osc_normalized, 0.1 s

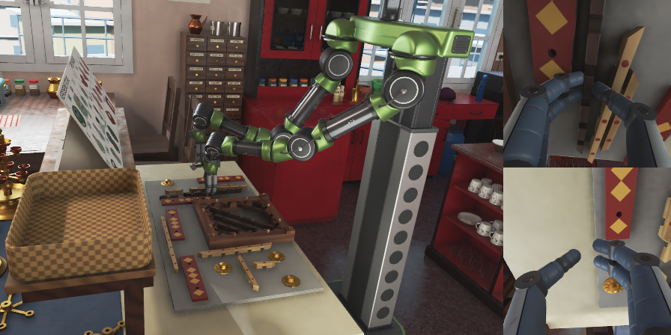R 573 -450 98, 0 0 -100, 0 100 0, 15, tips 0 -17 145, 12 15 146, -12 15 146. L 568 -254 35, 0 0 -100, 6 -100 0, 8, tips 0 13 145, 12 -11 147, -12 -12 146. Base. Camera 961 1331 808, -31 -87 -37, -95 31 8

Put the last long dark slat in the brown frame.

[0.000, 0.000, 0.000, 0.000, 0.000, 0.000, 0.76, 0.000, 0.000, 0.000, 0.000, 0.000, 0.000, 0.000, 0.000, 0.000, -0.020, 0.041, 0.096, -0.006, 0.001, -0.188, 1.00, 0.000, -0.009, -0.006, 0.000, 0.011, -0.005, 0.000, 0.007, -0.005, 0.000, 0.000, 0.000]
